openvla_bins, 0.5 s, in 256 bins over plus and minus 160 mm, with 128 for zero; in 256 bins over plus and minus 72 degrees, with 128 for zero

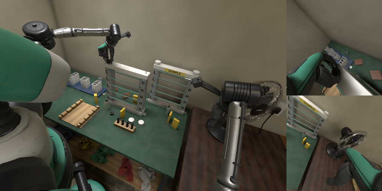R 263 95 506, -8 79 61, 64 -43 64, 66, tips 15 6 125, 23 87 126, 6 87 126, -10 40 66, -21 39 60. L -222 -226 871, -9 78 62, 71 49 -51, 30, tips 16 -26 124, 24 -72 126, 7 -71 125, -10 -40 66, -21 -39 60. Base. Camera 721, 10 -78 -62

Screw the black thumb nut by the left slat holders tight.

128 128 128 128 128 128 174 128 128 128 128 128 128 128 128 128 128 128 128 128 128 128 127 127 127 120 193 179 18 132 99 114 126 140 123 127 143 122 128 128 126 129 127 125 128 128 128
